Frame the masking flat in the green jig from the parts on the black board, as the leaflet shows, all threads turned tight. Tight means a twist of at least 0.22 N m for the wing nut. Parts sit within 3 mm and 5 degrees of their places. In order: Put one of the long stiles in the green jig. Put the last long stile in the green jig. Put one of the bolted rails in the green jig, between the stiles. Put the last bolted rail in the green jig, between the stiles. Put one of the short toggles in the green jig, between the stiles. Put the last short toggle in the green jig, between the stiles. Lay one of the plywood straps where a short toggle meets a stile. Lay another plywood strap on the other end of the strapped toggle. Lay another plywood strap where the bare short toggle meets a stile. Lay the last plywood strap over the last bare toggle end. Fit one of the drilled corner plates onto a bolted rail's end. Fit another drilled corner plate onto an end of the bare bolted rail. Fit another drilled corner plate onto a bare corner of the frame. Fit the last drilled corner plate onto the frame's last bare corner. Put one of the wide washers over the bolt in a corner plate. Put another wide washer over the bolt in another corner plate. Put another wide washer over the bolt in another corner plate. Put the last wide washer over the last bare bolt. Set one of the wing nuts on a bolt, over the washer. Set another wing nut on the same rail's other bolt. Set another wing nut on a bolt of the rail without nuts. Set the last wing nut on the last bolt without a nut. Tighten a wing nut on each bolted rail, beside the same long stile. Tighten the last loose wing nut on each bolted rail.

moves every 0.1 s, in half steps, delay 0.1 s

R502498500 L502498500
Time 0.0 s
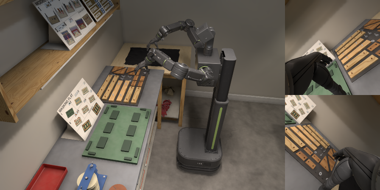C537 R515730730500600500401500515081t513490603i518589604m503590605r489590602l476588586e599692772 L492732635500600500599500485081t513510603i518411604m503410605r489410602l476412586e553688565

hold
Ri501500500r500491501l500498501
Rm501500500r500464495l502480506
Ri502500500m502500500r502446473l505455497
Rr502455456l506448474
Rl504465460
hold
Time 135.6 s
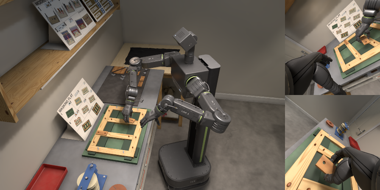C537 R467782553500600501460501409033t513515604i520561605m505561605r491535547l482535543e479722650 L504739498500600500600500498081t513510603i518411604m503410605r489410602l476412586e596713473

R527510373498466502500
R523532391496472500500
R516546422496480500500e534538414
R510550457e527540449
R502540484e518534476
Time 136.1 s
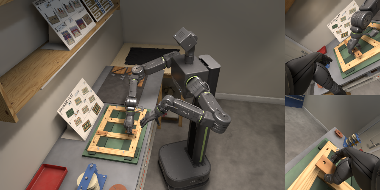C537 R471787529500600501479501402033t513515604i520561605m505561605r491536547l482535543e484726626 L504739498500600500600500498081t513510603i518411604m503410605r489410602l476412586e596712473

R500524500498498502500
R500510504
hold
hold
hold
hold
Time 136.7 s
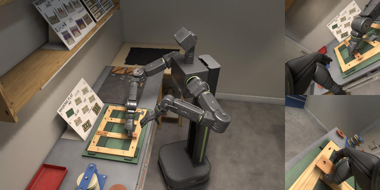C537 R471791528499600500481500402033t513515604i520561605m505561605r491536547l482535543e486731624 L504739498500600500600500498081t513510603i518411604m503410605r489410602l476412586e596712473

hold
R500498504
hold
R500498504
hold
hold
R502498504
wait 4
R502500502
R506502501500498498500
R508506501e506516495
R508510501e508522497
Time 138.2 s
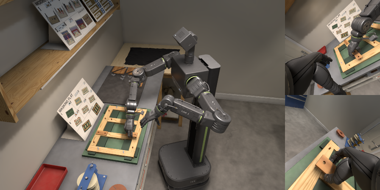C537 R471791529500600500481500402033t513515604i520561605m505561605r491536547l482535543e486731624 L504739498500600500600500498081t513510603i518411604m503410605r489410602l476412586e596712473

R504514504
R502514504
R502514504
R502514502
R502512502e508516495
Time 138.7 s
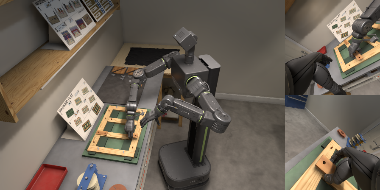C537 R472794529500600500482500402033t513515604i520561605m505561605r491536547l482535543e487734624 L504739498500600500600500498081t513510603i518411604m503410605r489410602l476412586e596712473

R502512502e508518495
R502512502e508520497
R502512504
hold
hold
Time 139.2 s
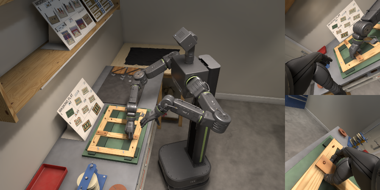C537 R472797528500600500482500402033t513515604i520561605m505560605r491536547l482535543e488737623 L504739498500600500600500498081t513510603i518411604m503410605r489410602l476412586e596713473

R502498502
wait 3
R502498504t500518496m500492498r500501500
hold
Rt500514498i499493499m500494499
Rt501505499i499497499m500497499
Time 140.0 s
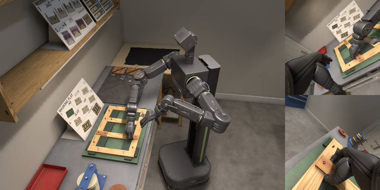C537 R472797528500600500482500402033t512515604i520561605m505561605r492536547l482535543e488737624 L504739498500600500600500498081t513510603i518411604m503410605r489410602l476412586e596713473

Rt501499500i500501500m499500500r500499500
Rt501499500m500501500
Rt500499500i500502500m500502500
Rt500498500i500503500m500503500
Rt500495500i500506500m500506500r500500501l500500501
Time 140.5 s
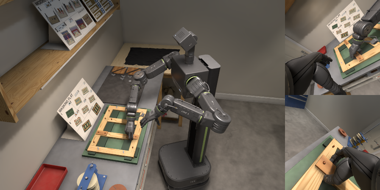C537 R472797528500600500482500402037t513513605i520562605m505562606r492535547l482535543e488737624 L504739498500600500600500498081t513510603i518411604m503410605r489410602l476412586e596713473

Rt500495500i500506500m500507500r500498502
Rt500497500r500499505l500499504
Rr500499504
R500496504i500501500l500499502
R500480504t500501500r500500502l500500501
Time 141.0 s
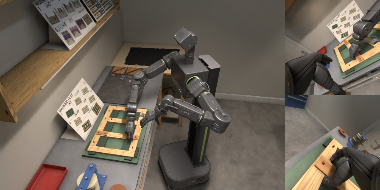C537 R472797528500600500482500402049t513508605i520569605m505570606r492534551l482534546e488737624 L504739498500600500600500498081t513510603i518411604m503410605r489410602l476412586e596713473

R501460506l500500501
R498434520500504502500r500500502
R496416543500510502500r500500502l501500501
R490426579500520500500r500500502l501499502
R485448612500528500500l500500501e467470610
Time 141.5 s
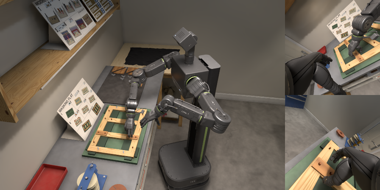C537 R472788531500600500480500402048t513509605i520569605m505570606r492534554l482533548e485733627 L504739498500600500600500498081t513510603i518411604m503410605r489410602l476412586e596713473

R479474635500534500500l500500501e474480625
R478488645500536498500l500500501
R479496647502536498500
R481498647502536498500
R481500647502538500500
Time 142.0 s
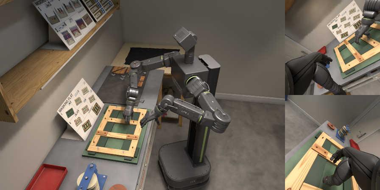C537 R468782556499600499459499409048t513509605i520569605m505570606r492534555l482533550e481729652 L504738498500600500600500498081t513510603i518411604m503410605r489410602l476412586e596712473

R479500647502538500500e523494626
R479500649502538500500e530490624
R479500649502538498500e538486621
R479500647500536498500
R479502647500536498500
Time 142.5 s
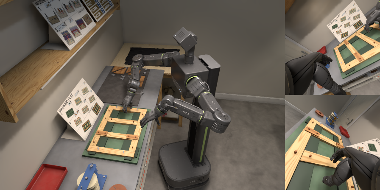C537 R463782585499600500436499423048t513509605i520569605m505570606r492534555l482533550e486728678 L504739498500600500600500498081t513510603i518411604m503410605r489410602l476412586e596713473

R479500647502536500500
R479500649502538500500
R479500649502538500500
R479500647502538500500
R479500647502538500500e574470579
